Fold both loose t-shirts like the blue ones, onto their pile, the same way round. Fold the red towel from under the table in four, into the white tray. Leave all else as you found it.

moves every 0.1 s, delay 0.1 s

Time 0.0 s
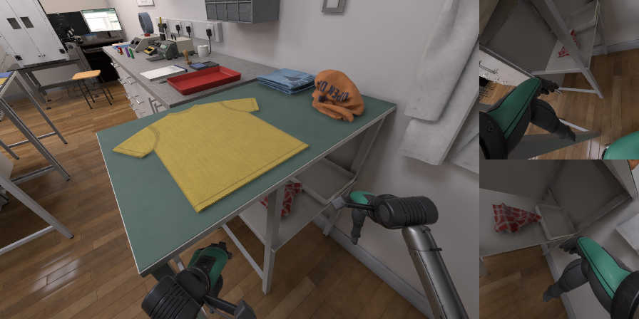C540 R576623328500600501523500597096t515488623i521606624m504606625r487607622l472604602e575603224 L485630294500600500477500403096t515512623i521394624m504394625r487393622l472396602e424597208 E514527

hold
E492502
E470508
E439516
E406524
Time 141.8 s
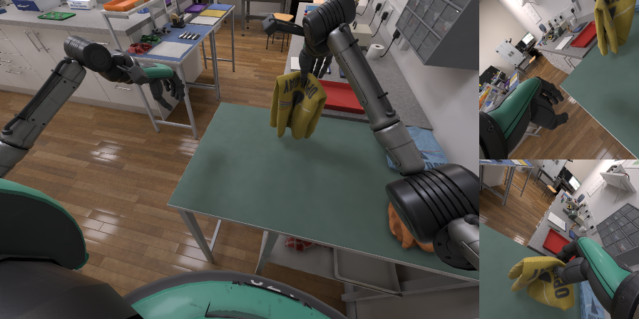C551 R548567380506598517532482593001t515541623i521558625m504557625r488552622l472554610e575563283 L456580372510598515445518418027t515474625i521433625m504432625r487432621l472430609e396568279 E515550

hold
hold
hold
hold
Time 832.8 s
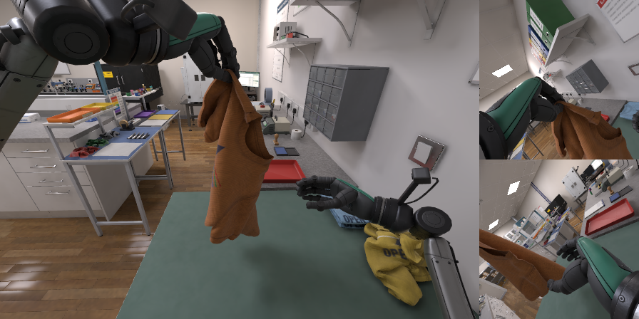C528 R543569343401511497497500600058t515510624i521583626m504583625r487584622l472586609e580607247 L498505342539571559462571441000t515451621i521441627m504446625r487452622l473450609e407545289 E500526

hold
hold
hold
hold
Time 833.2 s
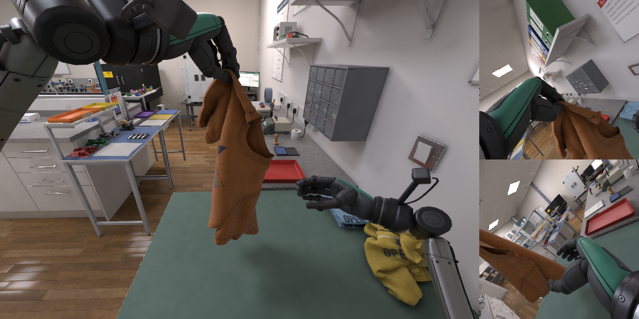C528 R543569343401511497497500600058t515510624i521583626m504583625r487584622l472586609e580607247 L498505342539571559462571441000t515451621i521441627m504446625r487452622l473450609e407545289 E500526

hold
hold
hold
hold
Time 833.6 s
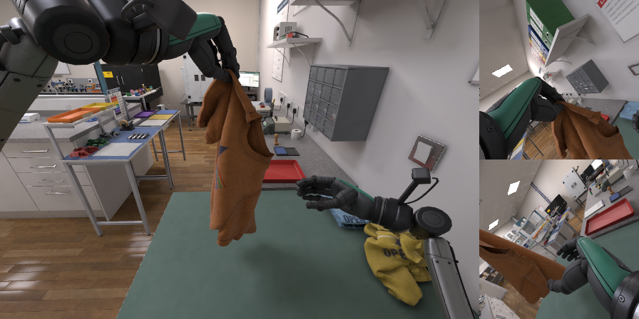C528 R543569343401511497497500600058t515510624i521583626m504583625r487584622l472586609e580607247 L498505342539571559462571441000t515451621i521441627m504446625r487452622l473450609e407545289 E500526

hold
hold
R491498504500492500500t500504500i500497500m500497500r500497500l500497500
R481497509500485500500t500505500i500498500m500499500r500496500l500496500
R478497511500483500500t501512499i500494499m500497499
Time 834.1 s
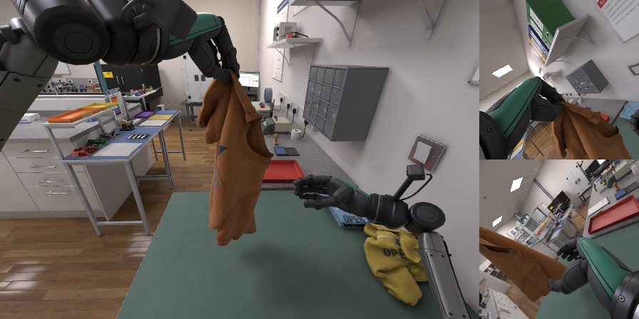C528 R539568344402511486486500599054t515513624i521581626m504582625r487581622l472583609e581605253 L498505342539570559462571441000t515451621i521441627m504446625r487452622l473450609e407545289 E500526

R478496511500483500500t500501500i500499500m500499500
R477496510500483500500t500507500i500495500m500496500
R477496509500483500500t500496500i500501500m500499500
R478496509500484500500t500497500m500499500
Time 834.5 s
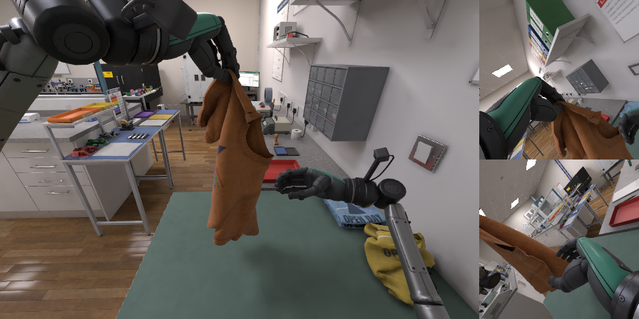C528 R530567348409510460460500592044t515519624i521577625m504579625r487580622l472582609e579598268 L498505342539571559462571441000t515451621i521441627m504446625r487452622l473450609e407545289 E500526

R479496509500485499500i500502500
R487497506500491499500
R496499502500497500500
hold
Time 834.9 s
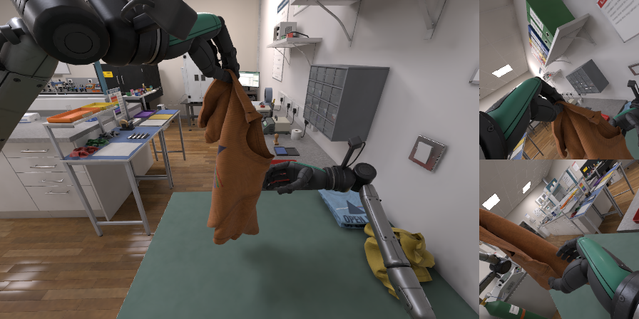C528 R524566350416511447447500585049t515515624i521579625m504579625r487580622l472582609e576593276 L498505342539571559462571441000t515451621i521441627m504446625r487452622l473450609e407545289 E500526

R501499499
L500500499
hold
hold
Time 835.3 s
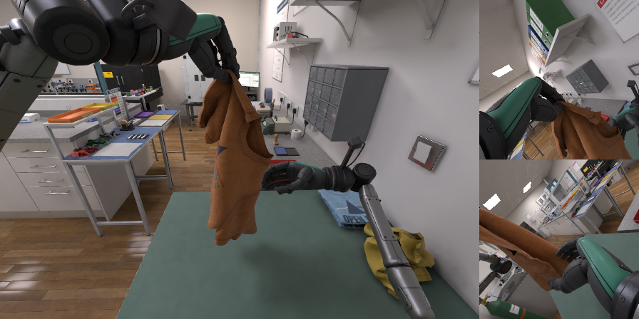C528 R524566350416511447447500585049t515515624i521579625m504579625r487580622l472582609e576593276 L498505342539571559462571441000t515451621i521441627m504446625r487452622l473450609e407545289 E500526

hold
hold
hold
hold
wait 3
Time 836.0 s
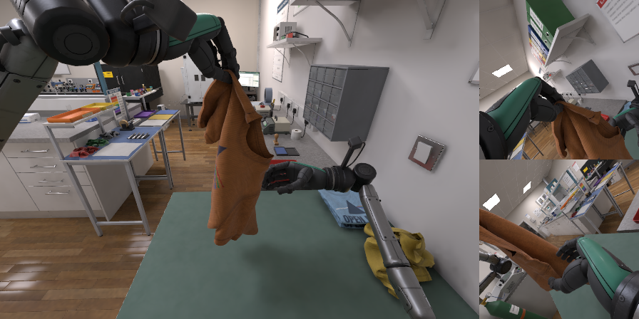C528 R524566350416511447447500585049t515515624i521579625m504579625r487580622l472582609e576593276 L498505342539571559462571441000t515451621i521441627m504446625r487452622l473450609e407545289 E500526

hold
R493499496t500502500r500499500l500499500
R485498492t500501500i500499500m500499500
R482497491
R482497491
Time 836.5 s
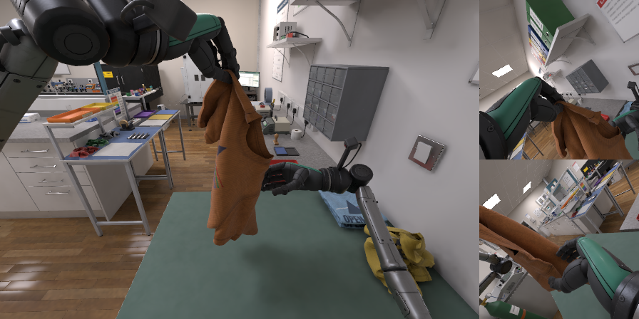C528 R520566348416511448447500585048t515516624i521579625m504579625r488579622l472581609e575594275 L498505342539571559462571441000t515451621i521441627m504446625r487452622l473450609e407545289 E500526

R483497490e503504494
R485497491e505503495
R491498495
hold
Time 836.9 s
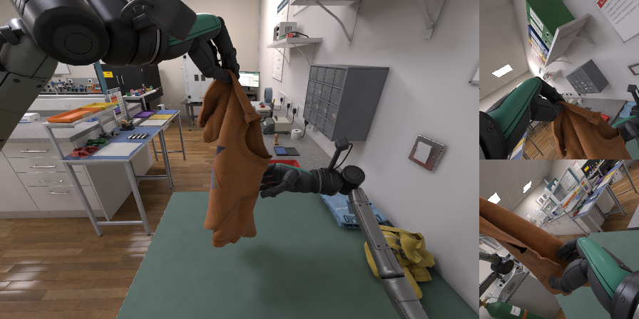C528 R513564344416511447447500585048t515516624i521578625m504578625r488579622l472581609e575596272 L498505342539571559462571441000t515451621i521441627m504446625r487452622l473450609e407545289 E500526

hold
hold
hold
R500500499r500499500
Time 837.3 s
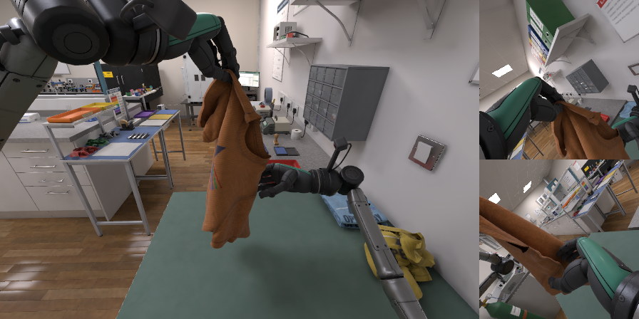C528 R513564344416511447447500585048t515516624i521578625m504578625r488579622l472581609e575596272 L498505342539571559462571441000t515451621i521441627m504446625r487452622l473450609e407545289 E500526

Rt500501500i500499500r500495500l500495500
Rt500507500i500496500m500498500r500494500l500494500
Rt500502500i500497500r500498500l500498500
Rt500505500i500497500r500497500l500497500
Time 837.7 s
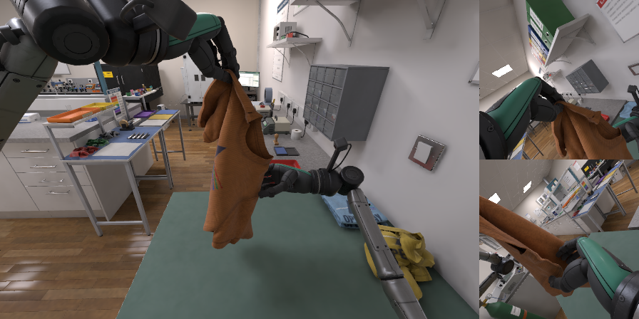C528 R513564344416511447447500585043t515519624i521576625m504577625r488574622l472576609e575596272 L498505342539571559462571441000t515451621i521441627m504446625r487452622l473450609e407545289 E500526

Rt501510498i500494499m500496499r500497500l500497500
Rt500499500i500499500m500499500r500499500l500499500
Rt500498500r500499500l500499500
Rt500501500i500499500m500499500r500497500l500497500
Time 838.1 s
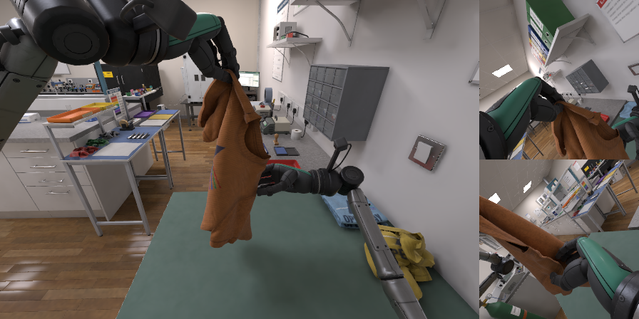C528 R513564344416511447447500585037t515522624i521573625m504575625r488572622l472574609e575596272 L498505342539571559462571441000t515451621i521441627m504446625r487452622l473450609e407545289 E500526

Rt500501500i500498500m500498500r500498500l500498500
Rt500502500i500496500m500496500
Rm500496501
Rt500504500m500499500r500498500l500498500
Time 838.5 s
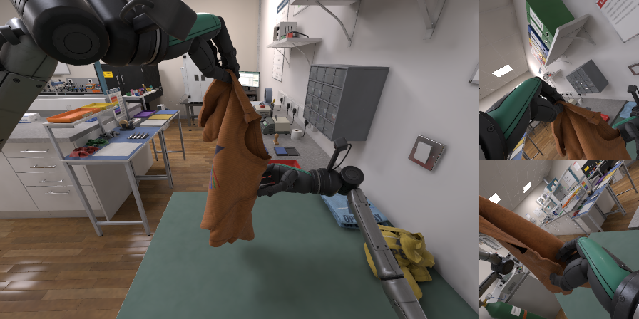C528 R513564344416511447447500585033t516524624i521570625m504572625r488570622l472572609e575596272 L498505342539571559462571441000t515451621i521441627m504446625r487452622l473450609e407545289 E500526

Rt501514497i500494499m500498499r500497500l500497500
Rt499500500i500499500m500499500r500498500l500498500
Rt500505499i500496499m500496500r500496500l500495500
Rt501511497i500492498m500493499r500496500
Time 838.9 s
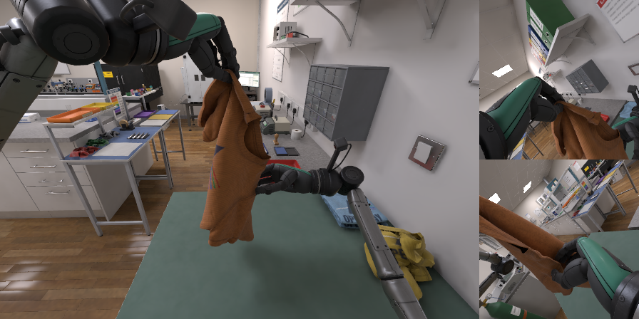C528 R513564344416511447447500585023t516530623i521567625m504570625r488568622l472570609e575596272 L498505342539571559462571441000t515451621i521441627m504446625r487452622l473450609e407545289 E500526

Rt502524491i499486496m500491497r500496500
Rt502522492i499487497m500492498r500497500l500497500
Ri500491498m500494499r500496500l500496500
Rt502512495i500490497m500495499r500496500l500496500
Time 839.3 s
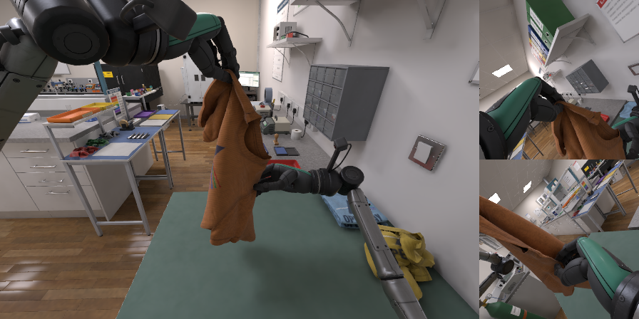C528 R513564344416511447447500585000t516545619i521559624m504559623r488562622l472564609e575596272 L498505342539571559462571441000t515451621i521441627m504446625r487452622l473450609e407545289 E500526

Rt502513494i500488496m500495499r500495500l501496500
Rt502513494i499487495l501496500
Rt502514494m501496499r500497500
Ri499486495m501496499r500497500l500497500
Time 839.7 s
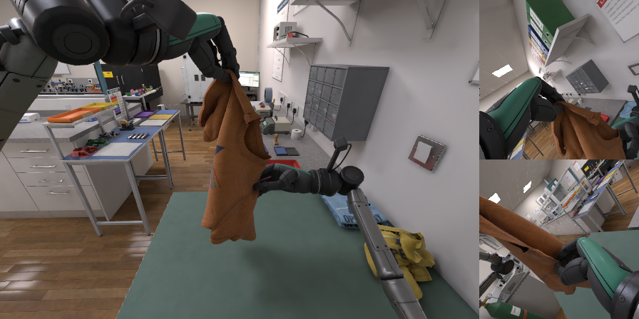C528 R513564344416511447447500585000t516546619i521559624m504557623r488557622l473559609e575596272 L498505342539571559462571441000t515451621i521441627m504446625r487452622l473450609e407545289 E500526

Rt502514494i499485495
Rt502515493m500495499
Ri499484495r500499500l500499500
Rt502516492i499483494m500494498r500498500l500498500
Rt502517492
Ri498483493m500494498r500498500l500498500
Rt502518492
Rl500499500
Ri498482493m500493497r500499500l500499500
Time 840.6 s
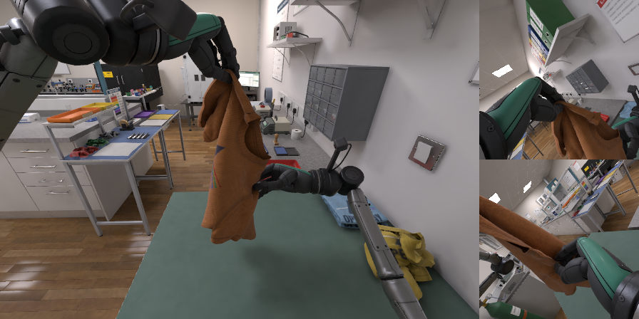C528 R513564344416511447447500585000t516546620i522558625m504555624r488553622l472555609e575596272 L498505342539571559462571441000t515451621i521441627m504446625r487452622l473450609e407545289 E500526

Rt503518491l500499500
Rr500499500l500499500
Ri499481492r500499500l500499500
Rt503519490m501493497
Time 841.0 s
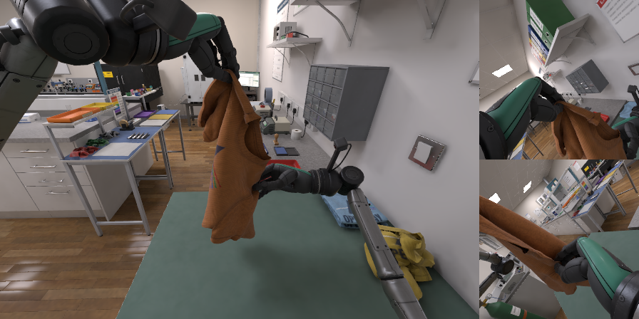C528 R513564344416511447447500585000t515547621i521559626m503555624r488551622l472553609e575596272 L498505342539571559462571441000t515451621i521441627m504446625r487452622l473450609e407545289 E500526

hold
hold
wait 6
R504494502504503496500 L494498501500498500500
R508488504509506492500 L488496503501497500500
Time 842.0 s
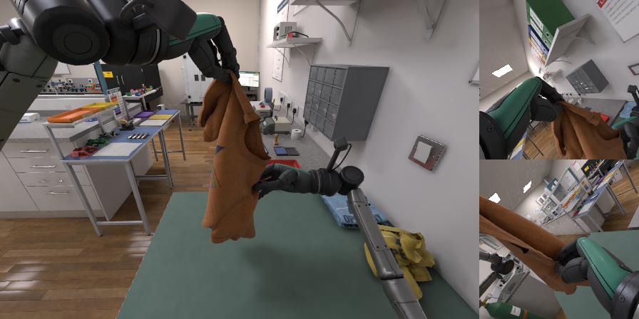C528 R513564344416511447447500585000t515547621i521559626m503555624r488551622l472553609e575596272 L498505342539571559462571441000t515451621i521441627m504446625r487452622l473450609e407545289 E500526

R510485503511507491500 L486496504501496500500
R510486503511507492500 L487496504500496500500
R510486504510508492500 L487496504500496500500
R509486504510508491500 L487496504501496500500
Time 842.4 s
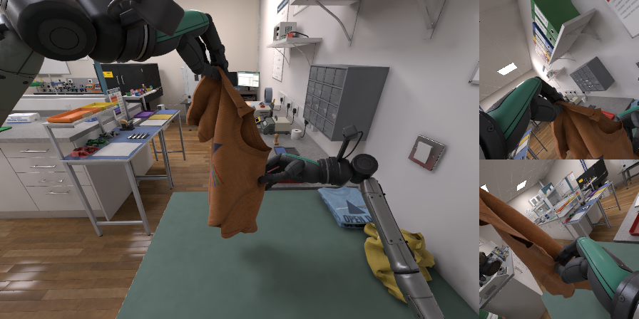C528 R517559346413530461457492590000t515547621i521559626m503555624r488551622l472553609e581594273 L492504344535570562466571439000t515451621i521441627m504446625r487452622l473450609e404545287 E500526

R508485503511507491500 L487497504501496500500
R508485503511507491500 L487498504501496500500
R508484503510507492500 L487499504500496500500
R508484503510507492500 L488499504500496500500
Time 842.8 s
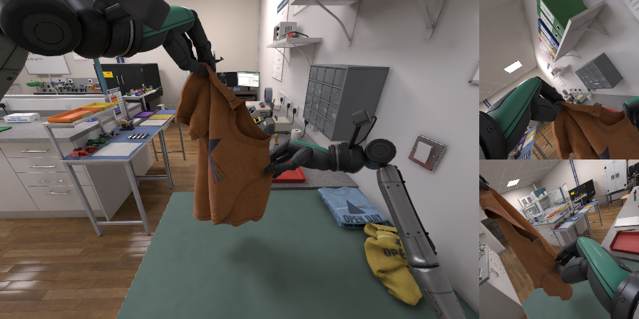C528 R521554348414545475464484592000t515547621i521559626m503555624r488551622l472553609e585591274 L486503346532569565469572438000t515451621i521441627m504446625r487452622l473450609e402545285 E500526

R508484503510507491500 L488499504501496500500
R508484503511507491500 L488499504501496500500
R506483503511507491500 L489500504500496500500
R505482503510507491500 L489501504500496500500
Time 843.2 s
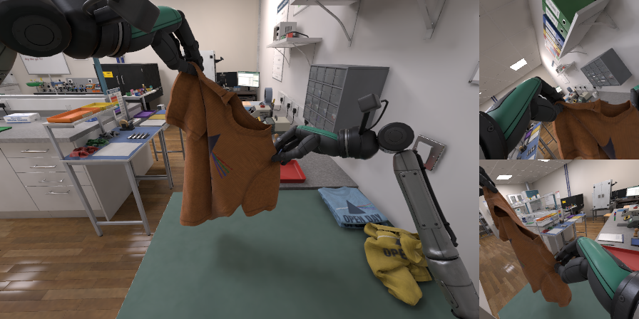C528 R525547351420560494472472592000t515547621i521559626m503555624r488551622l472553609e590586276 L480502348528569567473572436000t515451621i521441627m504446625r487452622l473450609e400545283 E500526

R505481503510507492500 L490502504501496500500
R506482503511507492500 L490502504501496500500
R505483503511508491500m501493497 L490501504500496500500e494499495
R505482503510508491500 L490501504500497500500
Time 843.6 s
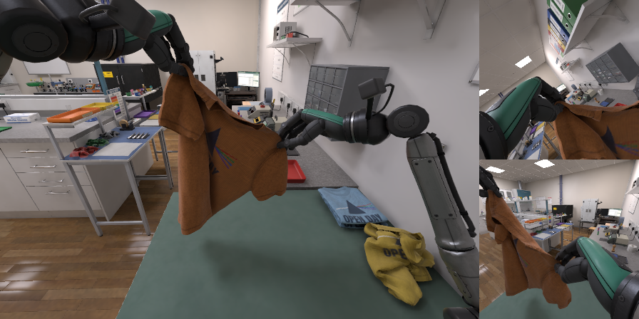C528 R527540352428568511477462590000t515547621i521559626m503555624r488551622l472553609e592583278 L476503350524568569477573436000t515451621i521441627m504446625r487452622l473450609e398546282 E500526

R504481503510507492500 L491502504501497500500
R503480503511507491500 L492504504501496500500
R502480503511507491500 L492504505500496500500
R502481503510507492500 L492504505500496500500
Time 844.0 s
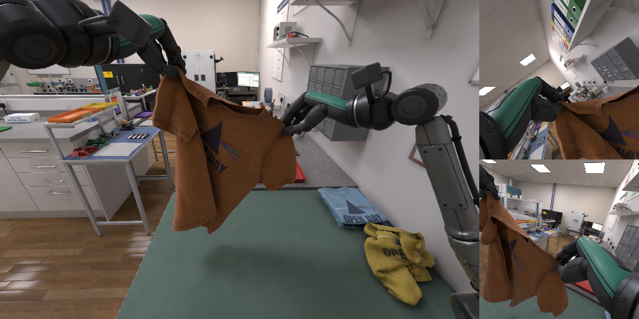C528 R529532355440574530481451585000t515547621i521559626m504555624r488551622l472553609e594578281 L472504352521568571480573435000t515451621i521441627m504446625r487452622l473450609e396546280 E500526

R502481503510507492500 L493504504501496500500
R502480502511507491500 L493504504501496500500
R501480502511508491500 L493504504500496500500
R499480503510508491500 L495504504500496500500
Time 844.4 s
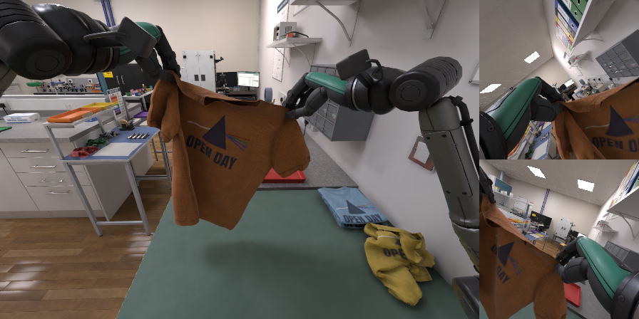C528 R531524357454575548483440578000t515547621i521559626m504555624r488551622l472553609e595572284 L468506354517567572484574435000t515451621i521441627m504446625r487452622l473450609e395547279 E500526

R499480503510507491500 L496505504501496500500
R499480503511507491500 L496505505501496500500
R499480503511507492500 L495505505500496499500
R499481503510507492500 L496505504500496499500
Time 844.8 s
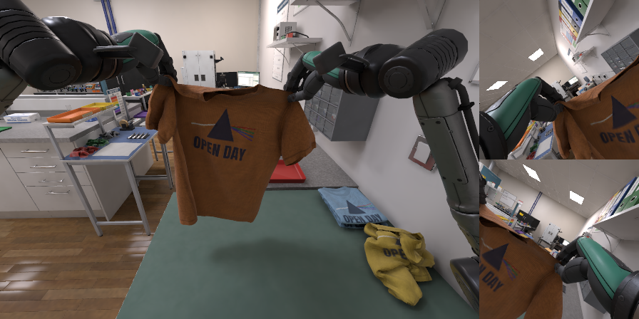C528 R531514359472570565483429569000t515547621i521559626m504555624r488551622l472553609e594565288 L466509357512567573489574434000t515451621i521441627m504446625r487452622l473450609e395548279 E500526

R499489502506504495500 L497503502
hold
hold
R501499500
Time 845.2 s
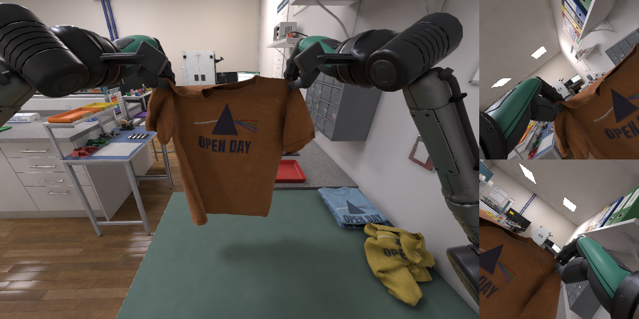C528 R531510360480567572482426564000t515547621i521558626m504555624r488551622l472553609e594563289 L465510357511567574491574434000t515451621i521441627m504446625r487452622l473450609e396549278 E500526

hold
hold
hold
R500500499
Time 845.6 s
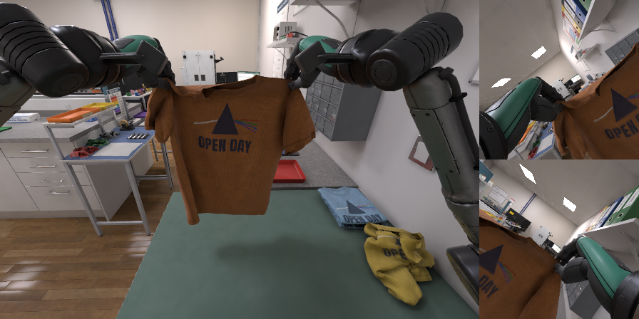C528 R531510360479567572482426564000t515547621i521558626m504555624r488551622l472553609e594563289 L465510357510567574491574434000t515451621i521441627m504446625r487452622l473450609e395549278 E500526

hold
hold
hold
hold
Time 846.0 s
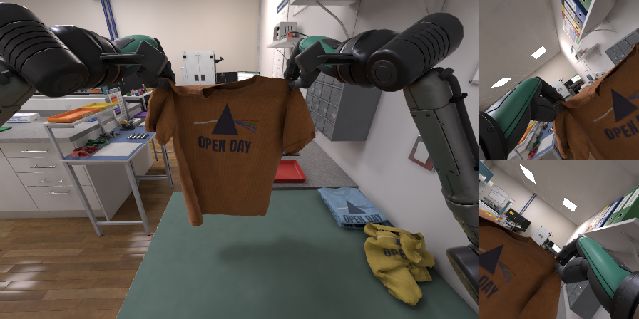C528 R531510360479567572482426564000t515547621i521558626m504555624r488551622l472553609e594563289 L465510357510567574491574434000t515451621i521441627m504446625r487452622l473450609e395549278 E500526

hold
hold
hold
hold
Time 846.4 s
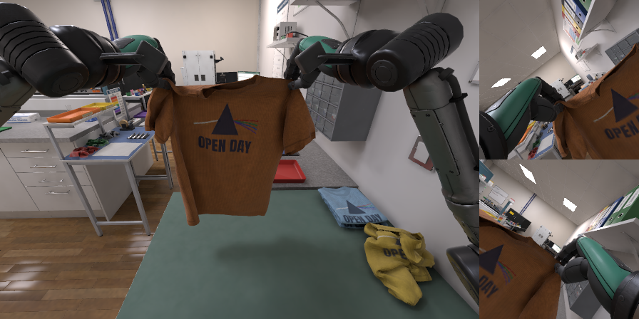C528 R531510360479567572482426564000t515547621i521558626m504555624r488551622l472553609e594563289 L465510357510567574491574434000t515451621i521441627m504446625r487452622l473450609e395549278 E500526

hold
hold
hold
hold
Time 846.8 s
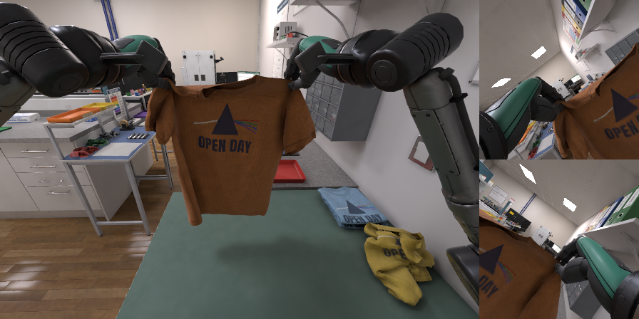C528 R531510360479567572482426564000t515547621i521558626m504555624r488551622l472553609e594563289 L465510357510567574491574434000t515451621i521441627m504446625r487452622l473450609e395549278 E500526

hold
L498500500499506501500
L496500501497511502500
L495499501497513501500
L495498501497514501500
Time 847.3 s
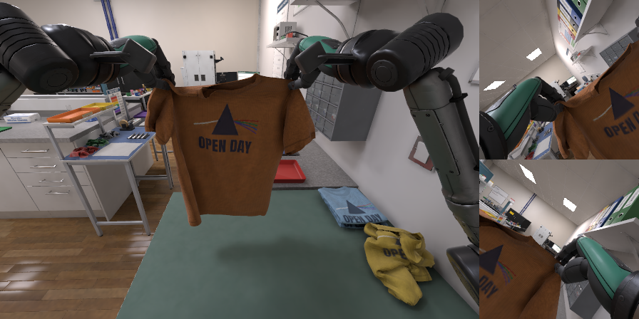C528 R531510360479567572482426564000t515547621i521558626m504555624r488551622l472553609e594563289 L464510358515569571485573433000t515451621i521441627m504446625r487452622l473450609e393549276 E500526

L496499501497514501500
L496499501497514501500
L496499501496514501500
L495499501497513501500
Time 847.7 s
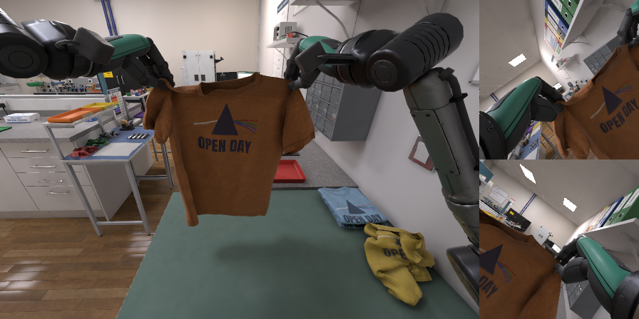C528 R531510360479567572482426564000t515547621i521558626m504555624r488551622l472553609e594563289 L463510358528572563470569435000t515451621i521441627m504446625r487452622l473450609e391548273 E500526

L497499501499508500500
L499499500500503500500
hold
hold
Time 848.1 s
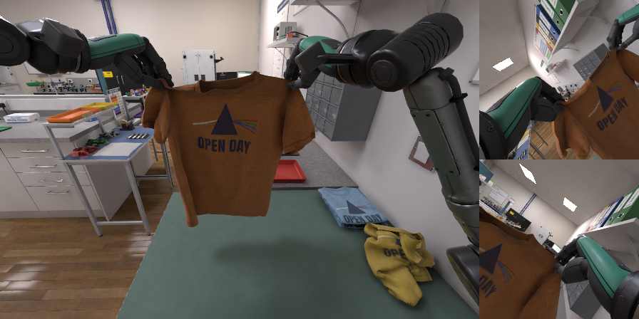C528 R531510360479567571482426564000t515547621i521558626m504555624r488551622l472553609e594563289 L462510358535574557461567437000t515451621i521441627m504446625r487452622l473450609e391548273 E500526

hold
hold
L499499500
hold
hold
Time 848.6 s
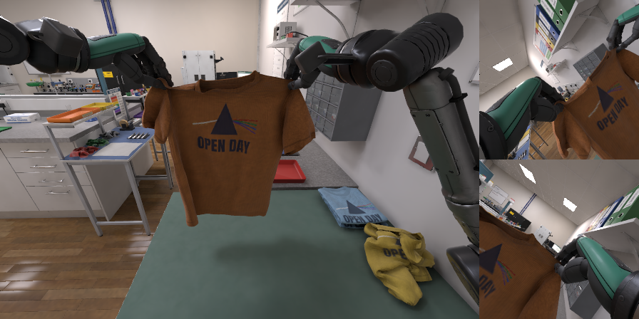C528 R531510360479567572482426564000t515547621i521558626m504555624r488551622l472553609e594563289 L462510358535574557461567437000t515451621i521441627m504446625r487452622l473450609e391548273 E500526

hold
hold
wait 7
B495500501
B482500505
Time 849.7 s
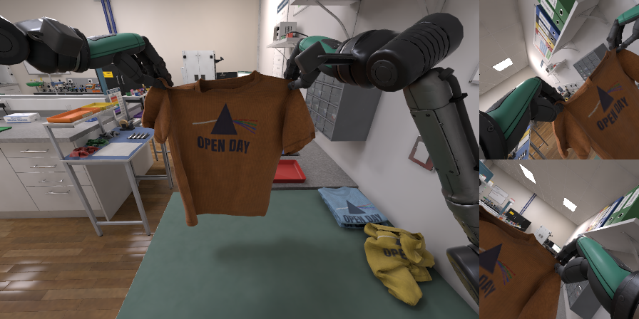C528 R531510360479567572482426564000t515547621i521558626m504555624r488551622l472553609e594563289 L462510358535574557461567437000t515451621i521441627m504446625r487452622l473450609e391548273 E500526

L500499496500500500500 B469499508
B464499509
L500494488 B470500508
B484500504
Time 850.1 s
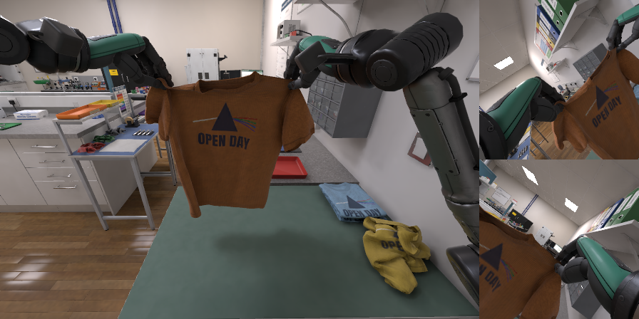C528 R531510360479567571482426564000t515547621i521558626m504555624r488551622l472553609e594563288 L462510358535574557461567437000t515451621i521441627m504446625r487452622l473450609e391548272 E500526

hold
hold
hold
hold
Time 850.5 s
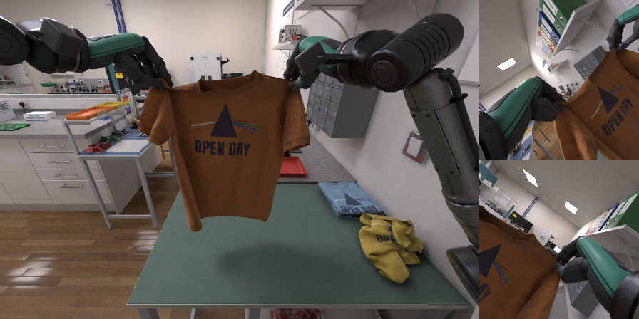C528 R531510360479567572482426564000t515547621i521558626m504555624r488551622l472553609e594563289 L462510358535574557461567437000t515451621i521441627m504446625r487452622l473450609e391548273 E500526

hold
hold
hold
hold
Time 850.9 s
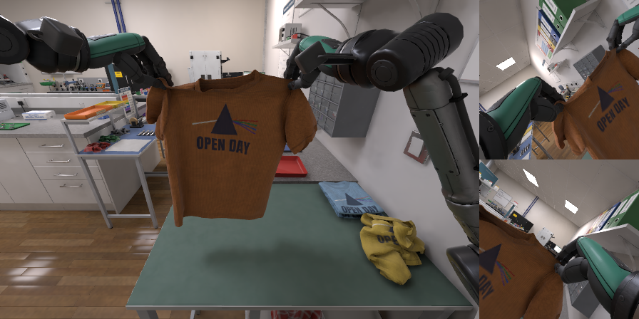C527 R531509360479566572482425564000t515547621i521558626m504555624r488551622l472553609e594563291 L462509358535574558461567437000t515451621i521441627m504446625r487452622l473450609e391548274 E500526

hold
hold
hold
R500498496
